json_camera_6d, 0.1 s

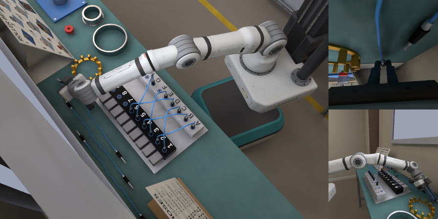R -407 -105 1298, -59 -20 78, -64 70 -31, 13. Base. Camera 1195, 2 -39 -92
{"arm": {"position": [-0.407, -0.105, 1.298], "rotation": [0.486, 0.683, 0.545, -0.641, 0.703, -0.310], "gripper": 0.013}, "base": [0.000, 0.000, 0.000]}

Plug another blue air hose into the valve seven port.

{"arm": {"position": [-0.374, -0.103, 1.274], "rotation": [0.638, 0.708, 0.301, -0.640, 0.706, -0.304], "gripper": 0.000}, "base": [0.000, 0.000, 0.000]}
